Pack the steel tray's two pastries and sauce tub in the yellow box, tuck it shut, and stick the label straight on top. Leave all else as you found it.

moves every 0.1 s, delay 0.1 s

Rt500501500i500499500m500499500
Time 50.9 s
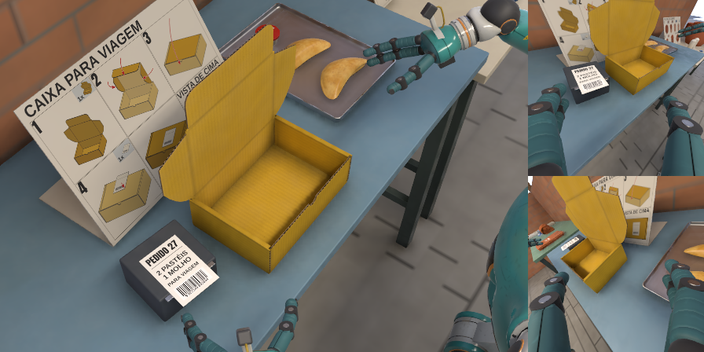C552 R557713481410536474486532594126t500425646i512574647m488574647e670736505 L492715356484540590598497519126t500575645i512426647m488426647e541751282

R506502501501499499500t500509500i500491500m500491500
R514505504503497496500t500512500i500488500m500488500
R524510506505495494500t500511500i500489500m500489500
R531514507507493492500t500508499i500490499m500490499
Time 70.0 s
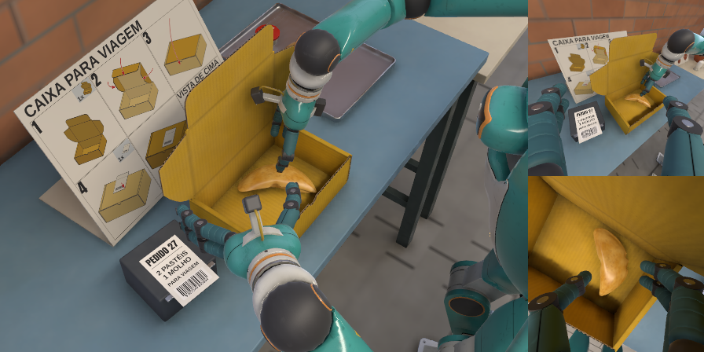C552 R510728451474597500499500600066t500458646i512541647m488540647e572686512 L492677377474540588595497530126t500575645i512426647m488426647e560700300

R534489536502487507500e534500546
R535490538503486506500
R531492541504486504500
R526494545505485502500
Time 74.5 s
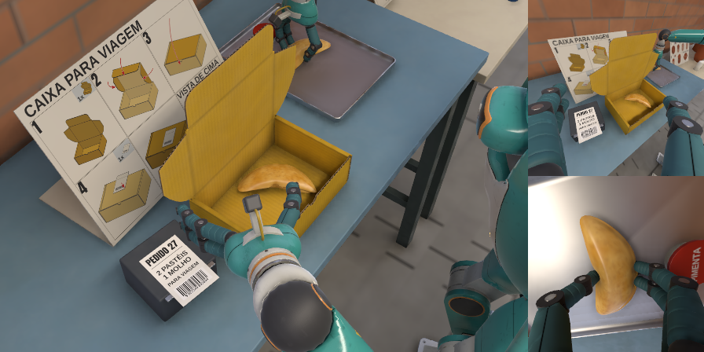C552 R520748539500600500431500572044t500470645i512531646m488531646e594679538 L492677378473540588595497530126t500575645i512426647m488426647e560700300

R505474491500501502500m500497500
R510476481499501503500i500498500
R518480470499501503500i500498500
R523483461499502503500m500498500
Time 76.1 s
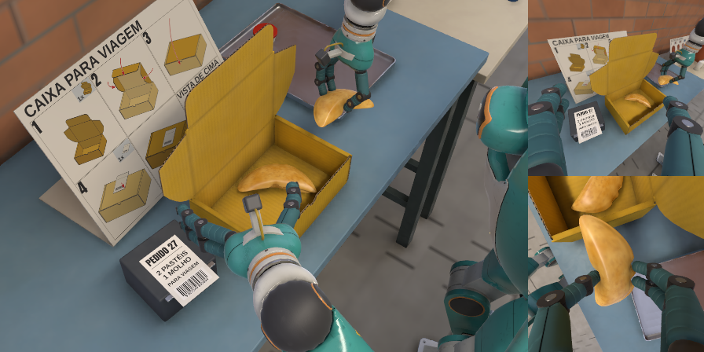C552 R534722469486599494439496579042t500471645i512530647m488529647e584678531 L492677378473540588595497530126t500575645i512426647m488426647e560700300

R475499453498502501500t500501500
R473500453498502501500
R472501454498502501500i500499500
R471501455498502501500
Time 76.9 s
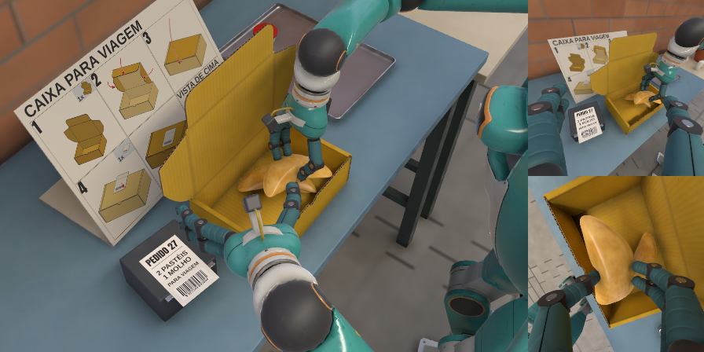C552 R510724430485598490444500583042t500471646i512529647m488529647e561678495 L492677377473540588595497530126t500575645i512426647m488426647e560700300

R491506491499501500500
hold
R500500500
hold
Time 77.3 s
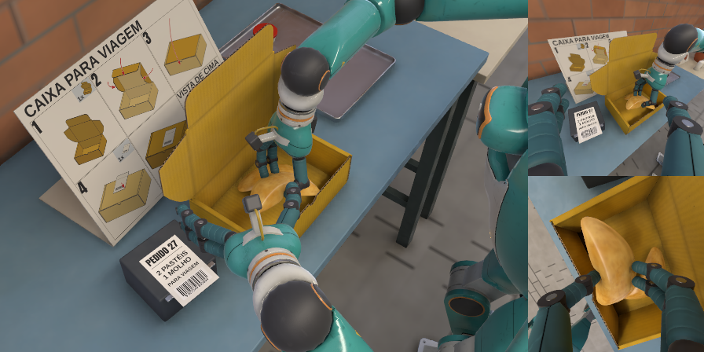C552 R507726426485598489446501584042t500471646i512529647m488529647e560679492 L492677378473540588595497530126t500575645i512426647m488426647e560700300

hold
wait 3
R496505503501500501500
R492512505
R493519504
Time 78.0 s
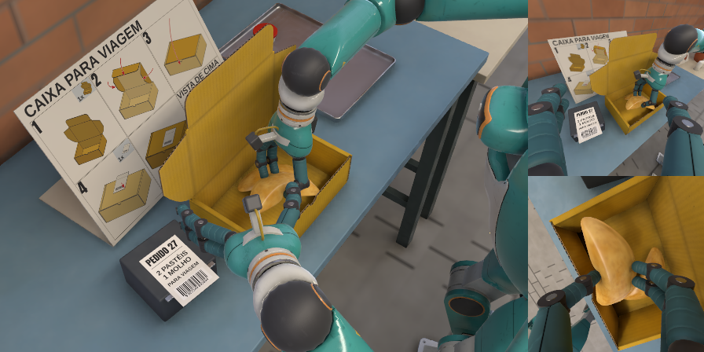C552 R506728427484598490445500584042t500471646i512529647m488529647e561679492 L492677377473540588595497530126t500575645i512426647m488426647e560700300

R496522502
R498524501e504515498
R500525501
R500524500
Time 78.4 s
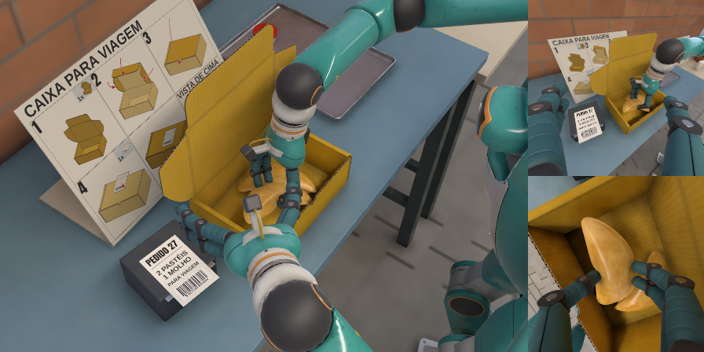C552 R504739428484598490445500584042t500471646i512529647m488529647e562685491 L492677377473540588595497530126t500575645i512426647m488426647e560700300

R500522500
R500517500
R501512500
R500506500
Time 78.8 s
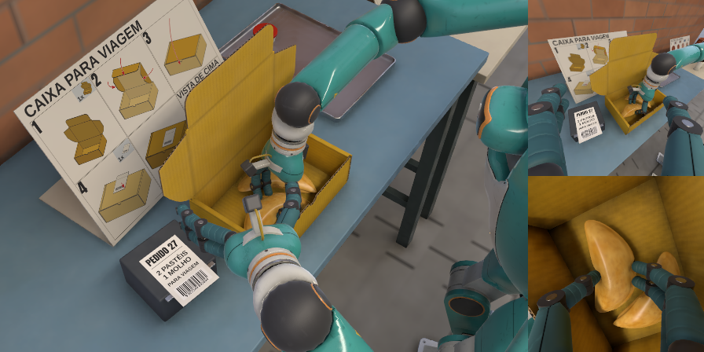C552 R504746428484598490445500584042t500471646i512529647m488529647e563689491 L492677378473540588595497530126t500575645i512426647m488426647e560700300

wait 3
R500500500t500499500i500501500m500501500
Rt500495500i500505500m500504500
Rt500490500i500509500m500509500
Rt500489500i500510500m500510500
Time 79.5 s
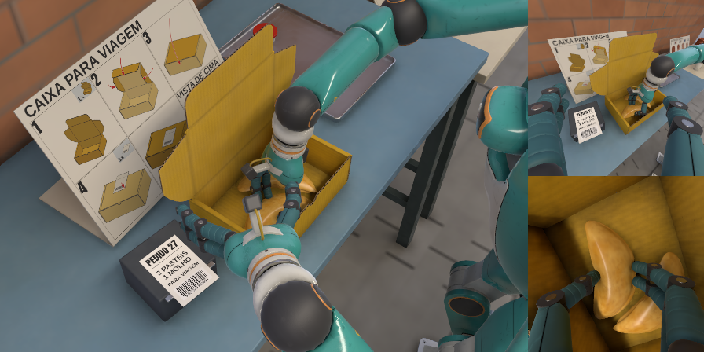C552 R504747428484598490445500584047t500468646i512532647m488532647e563689490 L492677377473540588595497530126t500575645i512426647m488426647e560700300

hold
Rt500496500
hold
hold
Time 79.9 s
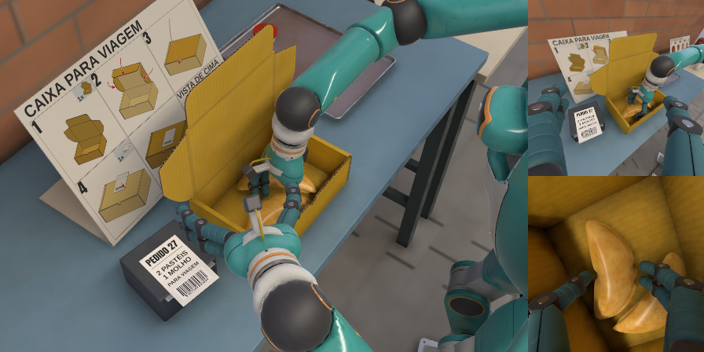C552 R504747428484598490445500584064t500459646i512540647m488540646e563689490 L492677377473540588595497530126t500575645i512426647m488426647e560700300

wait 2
R500488500
R501475499
R501467498
R503466500500500500500
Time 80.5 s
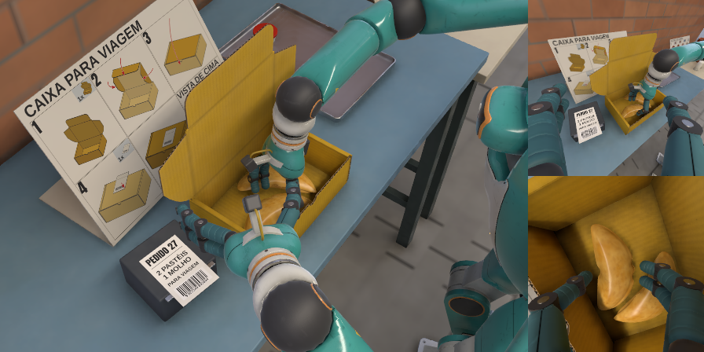C552 R505738428483598490445499584064t500459646i512540647m488540647e562685491 L492677378473540588595497530126t500575645i512426647m488426647e560700300

R506469506500502503500
R511475515500504506500
R519483528500506507500e514502536
R525488539500508508500e521506545
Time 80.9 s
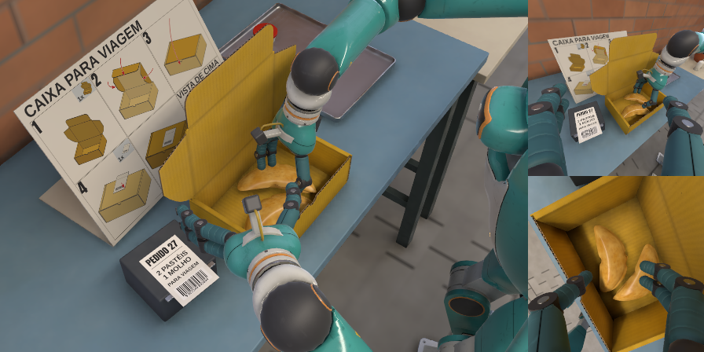C552 R509727434475596491450495587064t500459646i512540647m488540647e565681502 L492677377473540588595497530126t500575645i512426647m488426647e560700300

R528492544500509507500e526505547
R529493545499509506500
R528493546499509505500
R526496547499509505500
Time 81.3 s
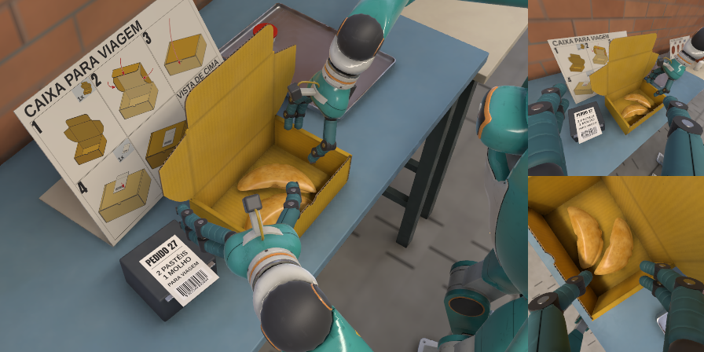C552 R522723454464593494463492593064t500459646i512540647m488540647e578683523 L492677377473540588595497530126t500575645i512426647m488426647e560700300

R521497549499510504500
R516497551499510503500
R509498552498510503500
R503500553498510502500
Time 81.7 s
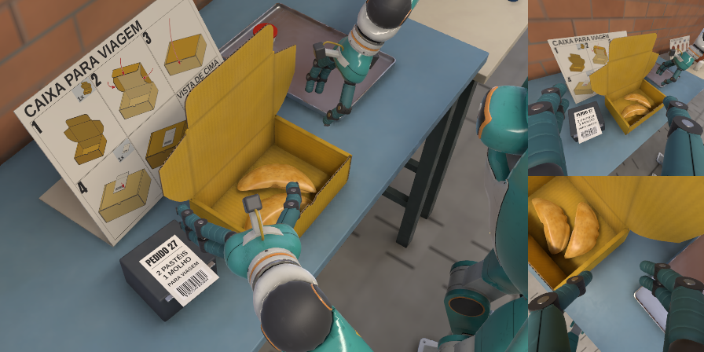C552 R529722476458591497478493597064t500459646i512540647m488540647e596680539 L492677377473540588595497530126t500575645i512426647m488426647e560700300

R497501553498510501500
R491502553498510501500
R487503552498510501500
R483504551498509500500
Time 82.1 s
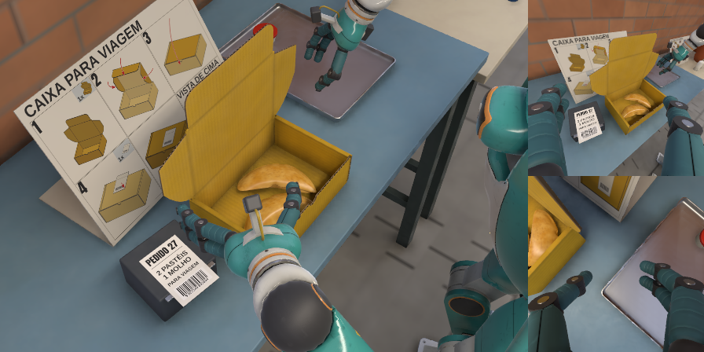C552 R526723499456590500493496600064t500459646i512540647m488540647e609677546 L492677377473540588595497530126t500575645i512426647m488426647e560700300

R479505549499509499500
R476505548499509499500
R475505547498509499500
R474506546498509499500
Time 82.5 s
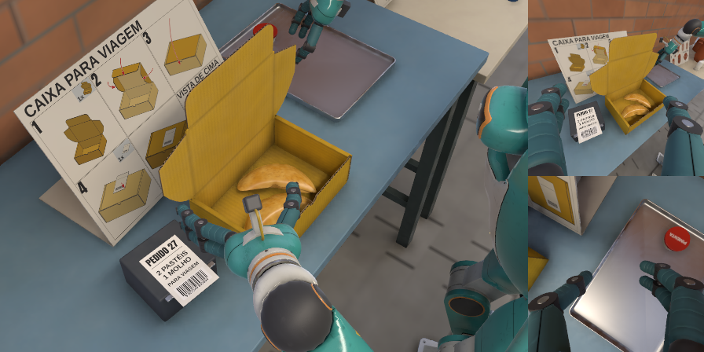C552 R514725523459591504508500600064t500459646i512540647m488540647e610676546 L492677378473540588595497530126t500575645i512426647m488426647e560700300

R474507546499509498500
R474508546499509498500
R474509545499510497500
R476510543499509496500
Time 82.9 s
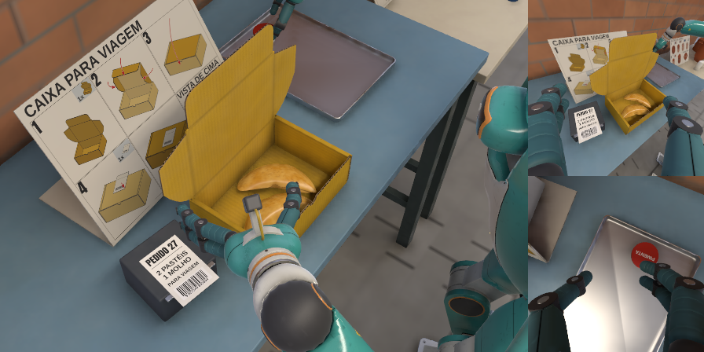C552 R504728541463593507521501598064t500459646i512540647m488540647e601677542 L492677378473540588595497530126t500575645i512426647m488426647e560700300

R480510533500508496500
R486510523500506496500
R493506512501503497500
R498502503
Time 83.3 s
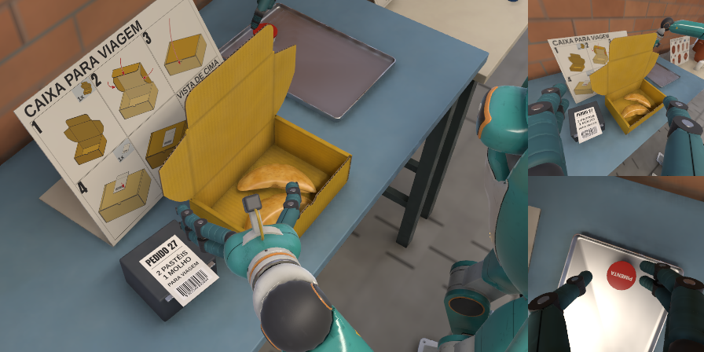C552 R498732552469595509529501596064t500459646i512540647m488540647e591677536 L492677377473540588595497530126t500575645i512426647m488426647e560700300

hold
hold
R504508501t500497500i500503500m500503500
R507515502
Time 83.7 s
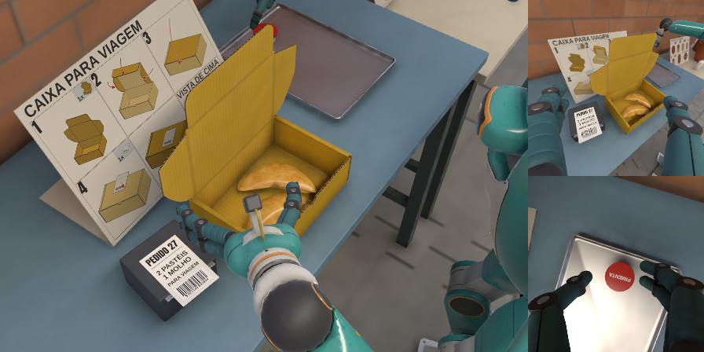C552 R499734553469595510529500596067t500457646i512541647m488541647e591677536 L492677377473540588595497530126t500575645i512426647m488426647e560700300

R507520502
R506521502m500501500
R503521501500501500500
R501520500
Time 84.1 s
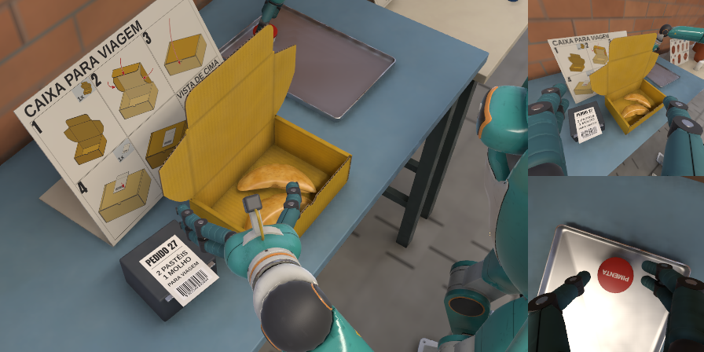C552 R501742553469595510529500596070t500456646i512543647m488543647e593681537 L492677378473540588595497530126t500575645i512426647m488426647e560700300

R500516499
R501511500
hold
R500502500
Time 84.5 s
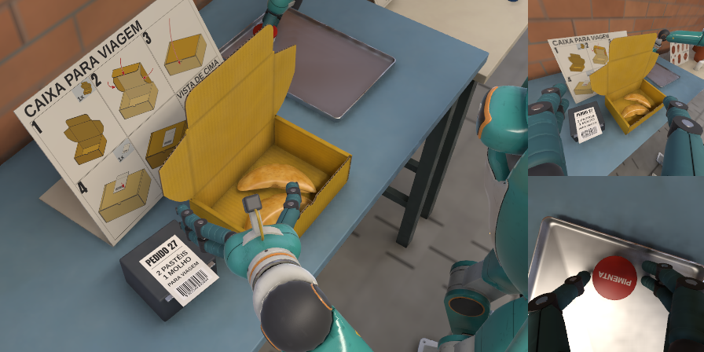C552 R501747553469594510530500595070t500456646i512543647m488543646e593683536 L493677377473540588595497530126t500575645i512426647m488426647e560700300

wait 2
Rt500508500i500492500m500491500
Rt500512500i500488500m500488500
Rt500512500i500488500m500488500
Rt500503500i500499500m500497501
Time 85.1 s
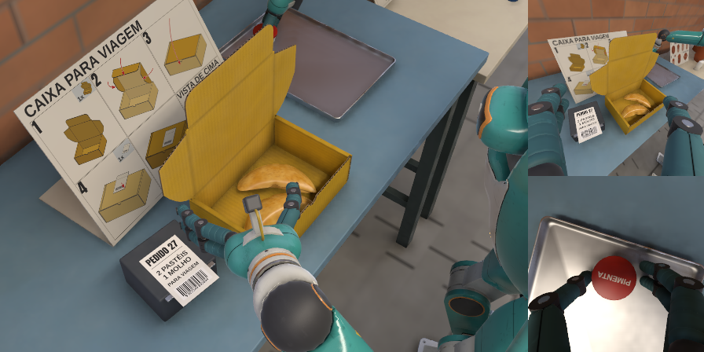C552 R501747553469595511530499595055t500464646i512535647m488537646e593683536 L493677377473540588595497530126t500575645i512426647m488426647e560700300

Rt500503499i500498499m500498500
Rt500506499i500494499m500497500
Rm500496500
Rt500507499i500492499m500494499
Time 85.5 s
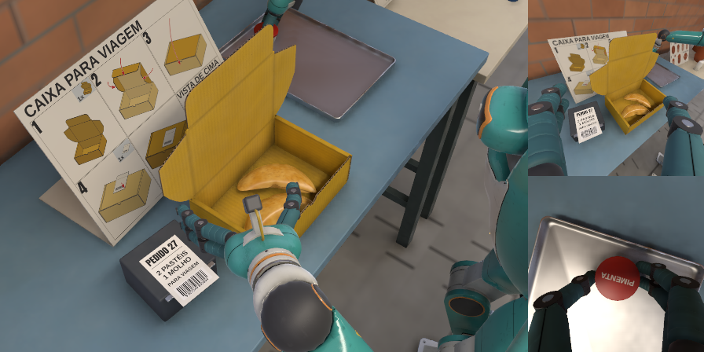C552 R501747553469595511530499595050t500467645i512534646m488535646e593683536 L493677377473540588595497530126t500575645i512426647m488426647e560700300

Ri500491499m500493500
Rt500507499
Ri500491499m500494500
R500496499
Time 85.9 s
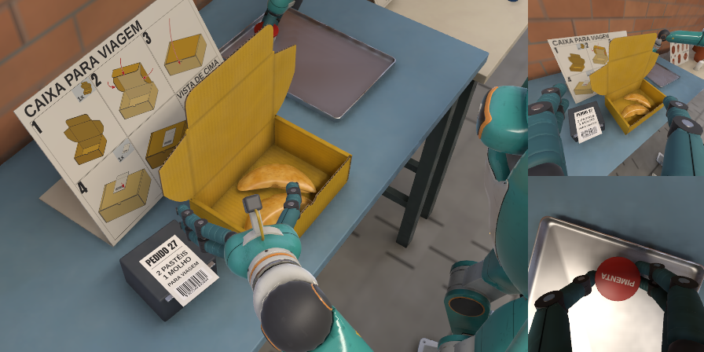C552 R501747553469595511530499595047t500468645i512533647m488533646e593683536 L493677377473540588595497530126t500575645i512426647m488426647e560700300

R500485499
R502476495499499502500
R507475487499499503500
R513480475498499503500
